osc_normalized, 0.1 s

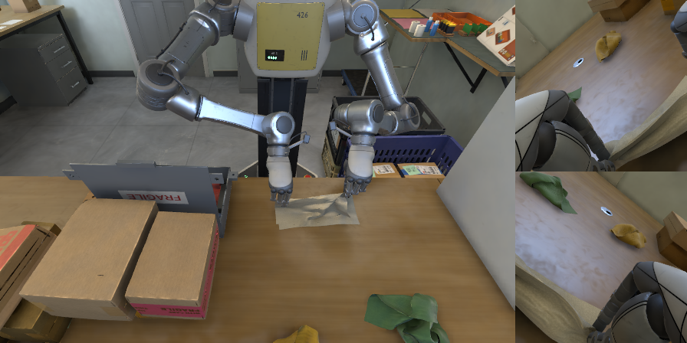R 571 -16 52, 1 0 -100, 100 4 1, 0, tips 17 43 133, 18 59 134, 7 49 68, -11 46 61. L 560 175 87, 1 0 -100, -99 12 -1, 0, tips 17 -43 133, 18 -59 134, 7 -49 68, -11 -47 60. Base. Camera 1099 -71 682, -72 -3 -69, -3 100 -1

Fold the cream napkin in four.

[-0.037, 0.004, -0.016, 0.000, 0.000, 0.000, 1.00, 0.000, 0.000, 0.000, 0.000, 0.000, 0.000, 0.000, 0.000, 0.000, 0.000, 0.000, 0.000, -0.037, 0.001, -0.028, 0.000, 0.000, 0.000, 1.00, 0.000, 0.000, 0.000, 0.000, 0.000, 0.000, 0.000, 0.000, 0.000, 0.000, 0.000, 0.000, 0.000, 0.000, 0.000]
